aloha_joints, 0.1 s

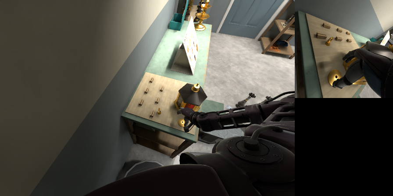R joints 44 78 -106 117 -17 -40 107, 327 -305 75, 3 2 -100, 100 -1 3, 66, tips 12 0 105, 20 78 105, 5 79 105, -8 33 56, -18 33 50. Torso joints 810. Base. Head -18 56. Camera 118 -25 719, 53 -17 -83, -31 -95 0
[0.761, 1.363, -1.845, 2.044, -0.290, -0.695, 1.870, 0.81, 0.012, 0.000, 0.105, 0.020, 0.078, 0.105, 0.005, 0.079, 0.105, -0.008, 0.033, 0.056, -0.018, 0.033, 0.050, 0.810, 0.000, 0.000, 0.000, -0.313, 0.979]

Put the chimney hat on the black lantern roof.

[0.716, 1.341, -1.841, 1.956, -0.379, -0.633, 1.912, 0.82, 0.012, 0.000, 0.105, 0.020, 0.079, 0.106, 0.005, 0.078, 0.105, -0.008, 0.033, 0.056, -0.018, 0.033, 0.050, 0.810, 0.000, 0.000, 0.000, -0.311, 0.979]
